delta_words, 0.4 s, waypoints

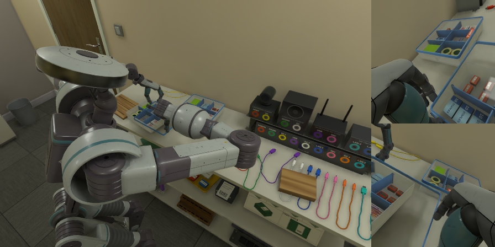R -119 875 1008, -14 99 9, 58 1 82, 47, tips 21 13 153, 22 105 155, 9 55 93. L -251 869 1260, 0 99 -13, -94 -4 -34, 34, tips 25 -32 153, 30 -86 155, 6 -86 154. Base. Camera 943, -3 65 76, 100 5 0

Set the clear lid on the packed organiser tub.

R right 3 near 2 ccw 1 open 1t500500500i501501500m500500500 L away 4 tipaway 0 close 3t501498499i500501500 B500500500
